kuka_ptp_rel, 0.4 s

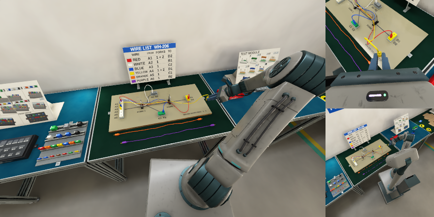R joints 45 38 17 102 40 55 -124, 557 -149 1028, 28 61 -74, 91 -42 0, 11. Torso joints 600. Base. Camera -1 152 1605, 62 2 -78, 3 -100 0

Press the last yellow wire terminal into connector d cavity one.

PTP_REL {A1 -3.71, A2 -2.37, A3 2.37, A4 8.60, A5 4.33, A6 -6.82, A7 -3.09}
GRIP(5.0)
